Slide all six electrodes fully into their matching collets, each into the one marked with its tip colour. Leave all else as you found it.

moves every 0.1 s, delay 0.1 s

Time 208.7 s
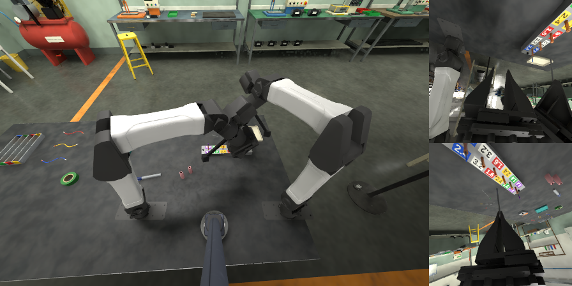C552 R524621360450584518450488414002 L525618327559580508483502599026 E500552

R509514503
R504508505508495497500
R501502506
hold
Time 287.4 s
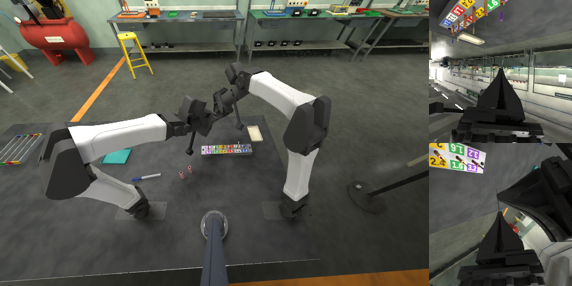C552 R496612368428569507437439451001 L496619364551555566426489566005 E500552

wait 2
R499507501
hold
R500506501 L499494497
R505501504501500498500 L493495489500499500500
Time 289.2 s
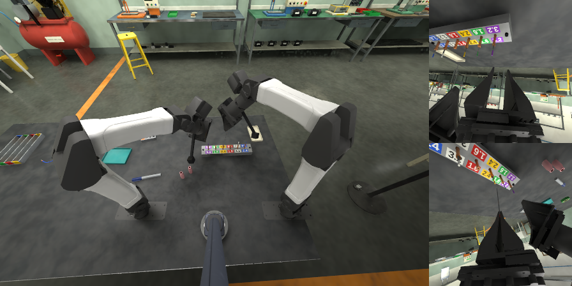C552 R513621360450584519440483422001 L485632358522580556406501535026 E500552

R515514503515491490500
R509512505
R505509505509496496500
hold
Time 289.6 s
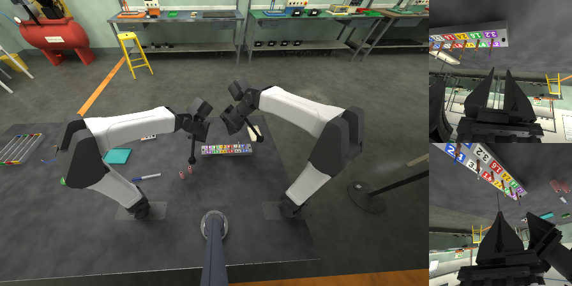C552 R517626359456587523445494417001 L484633357519582554405502531026 E500552

R500498504
hold
hold
R499496501
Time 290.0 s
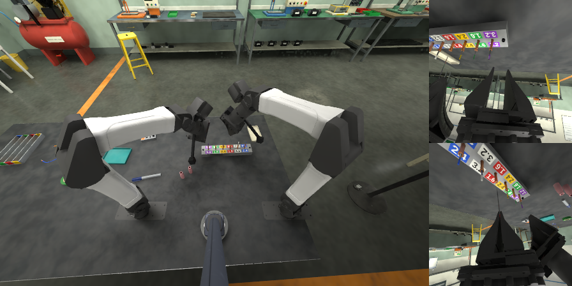C552 R517627360456586525445497416001 L484633357519582554405502530026 E500552

hold
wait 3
R499500498502500502500
R498503496502500504500
R498505495502501505500
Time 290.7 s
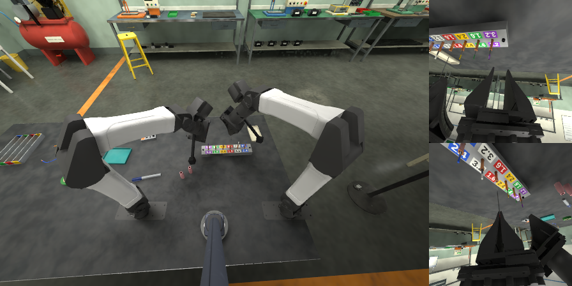C552 R517627360456586526445497416001 L484633357519582554405502530026 E500552

R497505496
R496501498503501505500
hold
R495495500503500504500
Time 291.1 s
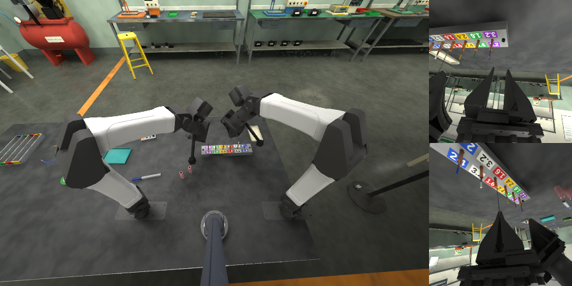C552 R518630359455585526445497417001 L484633357519582554405502530026 E500552

hold
hold
hold
R497496498
hold
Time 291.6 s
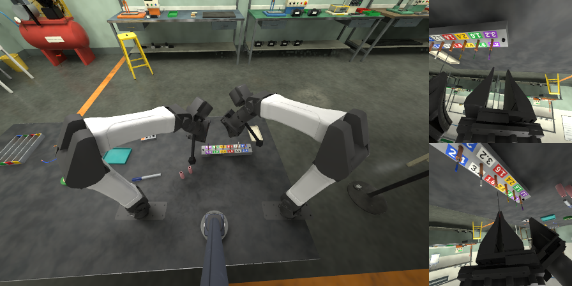C552 R517630360454585528445497417001 L484633357519582554405502530026 E500552

hold
R499502499500499500500
R500508500499498498500
R501514500497498497500
R501518500496498496500
hold
R500514499
hold
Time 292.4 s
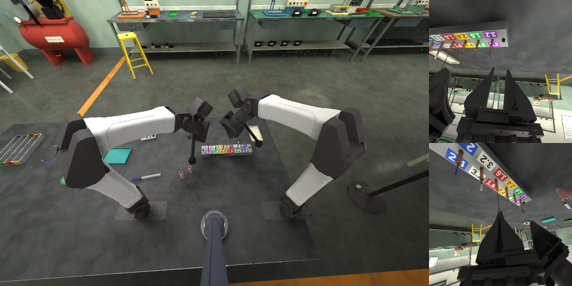C552 R517633360456586525445496416001 L484633357519582554405502530026 E500552

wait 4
R501505500500501500500
R501505501501503501500
R501512501501503500500
R501519500500502500500
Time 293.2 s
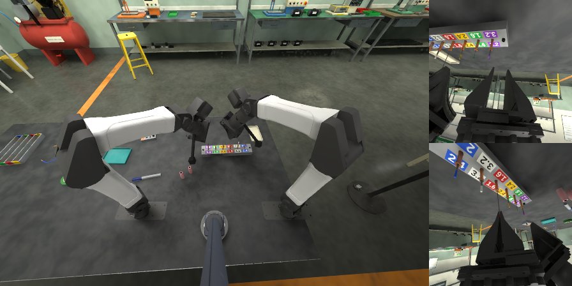C552 R517634360456586525445496417001 L484632357519582554405502530026 E500552

R500522500499500500500
R499523500499499500500
R498524499499498500500
R498525499
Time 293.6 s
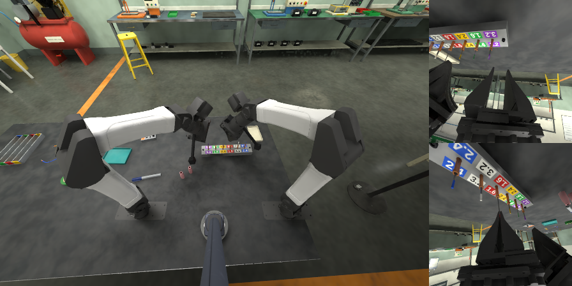C552 R517639360456586526444496417001 L484632357519582554405502530026 E500552

R498524498
R498520499
R498515499
R498511499499498501514
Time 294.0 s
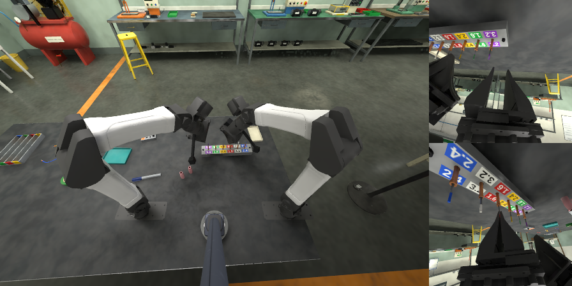C552 R517643360456586525445496417001 L484632357519582554405502530026 E500552

hold
hold
hold
R499507498
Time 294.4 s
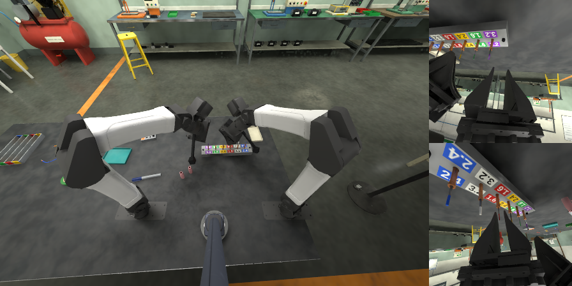C552 R517643360455586525445496417015 L484632357519582554405502530026 E500552

hold
hold
R499494499500499501500 L493498496498502502514
R498482501502499502500 L488497489497508502500
R499473501 L482494483495514503500
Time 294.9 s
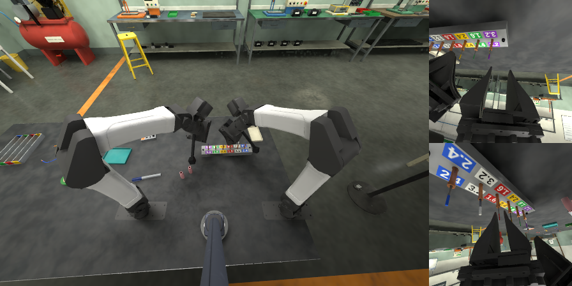C552 R517643360455586525445496416015 L483633357519582554405502531040 E500552

R500465501502500502525 L477491478494520503500
R504458502503502502500 L474489475494524503500
R513458499502506501500 L474490473494527503500
R533464489500512499500 L475493471494529503500
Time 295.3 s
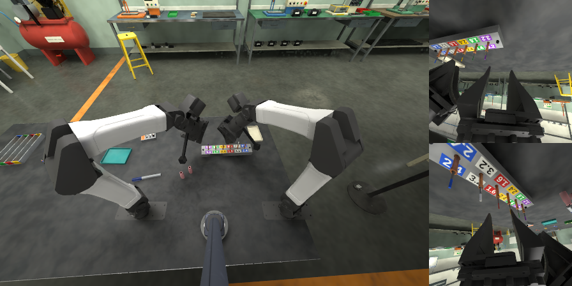C552 R517635361454585528445497417040 L477629353526584548411501546040 E500552

R553472477497518497500 L476494470494530503500
R566477468496522496500 L478496470494529502500
R570485460495524496500 L481497472495526501500
R564494457494524496500 L485498476496522501500
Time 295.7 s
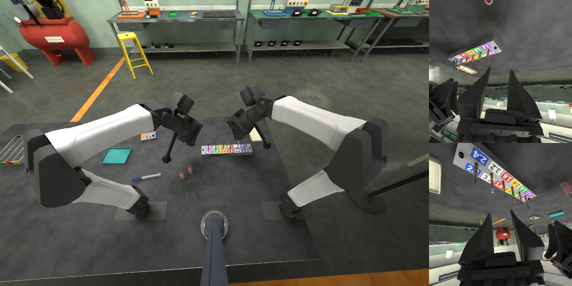C552 R531626356459584536432498427040 L471626348535585538424502565040 E500552

R555500458494522496500 L488500480497517501500
R544504464494520497500 L492502485497513501500
R536505470495517497500
R527506477495513498500
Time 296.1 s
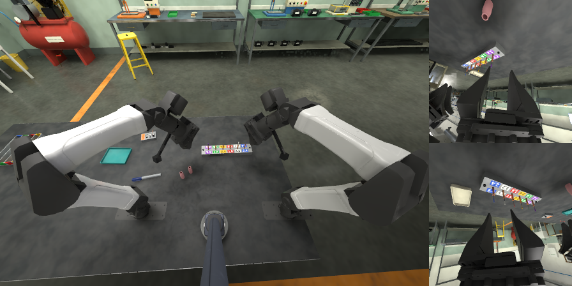C552 R545624346468585541419497441040 L469625344539586533433502574040 E500552

R519505483496510498500 L496503493498503500500
R513505488
hold
hold
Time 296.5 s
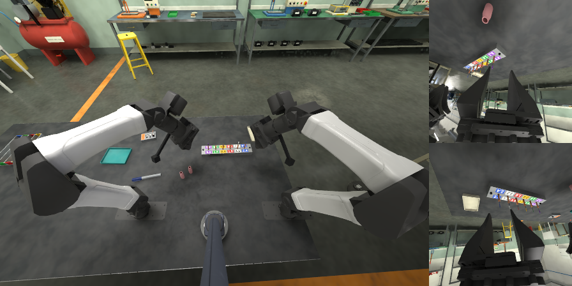C552 R549625343471586541416497446040 L469626344540586531435503576040 E500552

hold
L497501495
hold
hold
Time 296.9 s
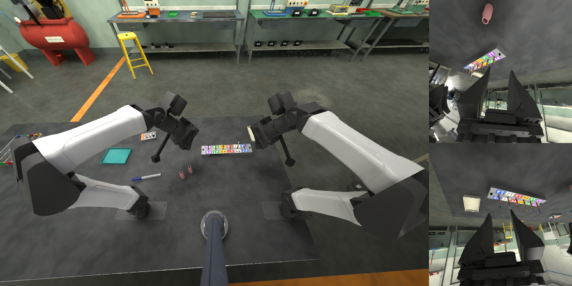C552 R549625343471586541415497447040 L469626344540586531435503576040 E500552

hold
hold
hold
hold
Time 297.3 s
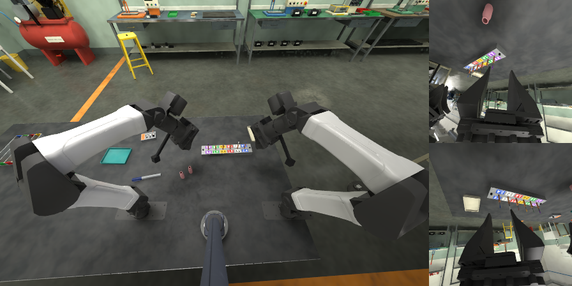C552 R549625343471586541415497447040 L469626344540586531435503576040 E500552

hold
hold
hold
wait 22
L497501495
done
